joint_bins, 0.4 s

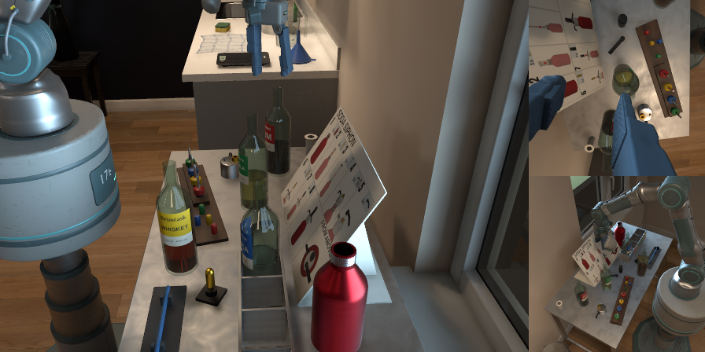R joints -8 20 106 -1 54 -60, 532 68 384, 0 -2 -100, -93 36 -1, 55. Torso joints 306. Base. Camera 582 -978 707, -4 87 -50, 100 3 -1

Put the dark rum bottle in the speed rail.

90 149 117 128 118 165 156 128 128 128 128
